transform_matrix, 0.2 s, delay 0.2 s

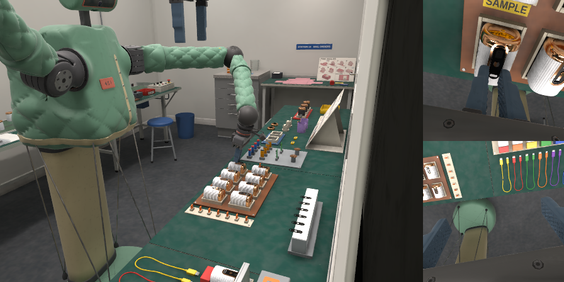R 676 -400 615, 0 0 -100, 0 -100 0, 110. L 613 196 80, -23 2 -97, -9 -100 0, 13. Camera 958 -1064 624, -33 89 -33, 94 34 -3
right matrix: 1.000 0.001 -0.002 0.676 0.001 -1.000 0.002 -0.400 -0.002 -0.002 -1.000 0.615; gripper: 0.110
left matrix: 0.968 -0.094 -0.235 0.613 -0.091 -0.996 0.021 0.196 -0.236 0.001 -0.972 0.080; gripper: 0.013

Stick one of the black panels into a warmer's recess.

right matrix: 1.000 0.001 -0.003 0.676 0.001 -1.000 0.003 -0.401 -0.003 -0.003 -1.000 0.615
left matrix: 0.968 -0.094 -0.234 0.612 -0.091 -0.996 0.022 0.197 -0.235 0.001 -0.972 0.077; gripper: 0.009
